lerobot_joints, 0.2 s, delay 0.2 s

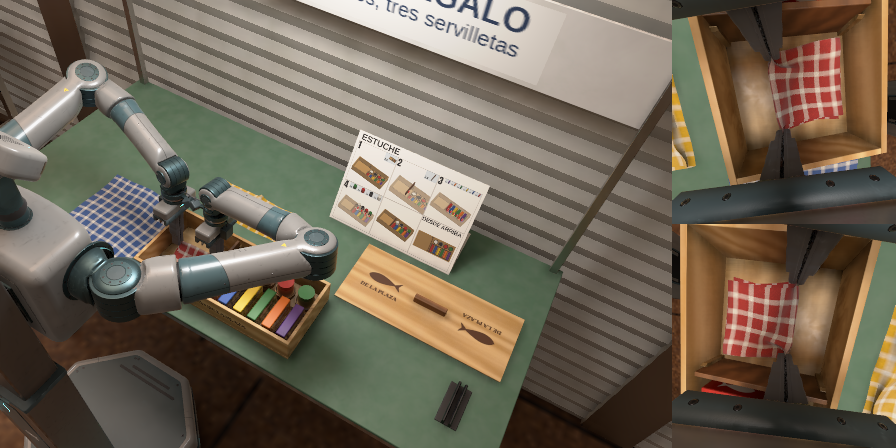R joints 86 46 -99 131 87 -84 -5, 418 -195 33, -12 0 -99, 99 1 -12, 2. L joints 98 7 -110 114 97 -68 13, 417 -53 34, -12 0 -99, -99 -1 12, 2. Torso joints 696. Base. Camera -308 -882 1390, 59 26 -77, 49 -87 8
{"right_j1.pos": 86.5, "right_j2.pos": 45.9, "right_j3.pos": -98.6, "right_j4.pos": 131.3, "right_j5.pos": 87.5, "right_j6.pos": -83.9, "right_j7.pos": -5.2, "right_grip.pos": 1, "left_j1.pos": 98.0, "left_j2.pos": 7.1, "left_j3.pos": -109.9, "left_j4.pos": 113.8, "left_j5.pos": 96.8, "left_j6.pos": -67.7, "left_j7.pos": 13.5, "left_grip.pos": 1, "t1.pos": 696.0, "forward.pos": 0.0, "left.pos": 0.0, "turn_left.pos": 0.0}

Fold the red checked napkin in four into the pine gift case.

{"right_j1.pos": 86.6, "right_j2.pos": 46.0, "right_j3.pos": -98.5, "right_j4.pos": 131.2, "right_j5.pos": 84.7, "right_j6.pos": -83.7, "right_j7.pos": -5.1, "right_grip.pos": 2, "left_j1.pos": 99.4, "left_j2.pos": 6.6, "left_j3.pos": -111.2, "left_j4.pos": 113.8, "left_j5.pos": 94.7, "left_j6.pos": -66.8, "left_j7.pos": 14.3, "left_grip.pos": 2, "t1.pos": 691.7, "forward.pos": 0.0, "left.pos": 0.0, "turn_left.pos": 0.0}
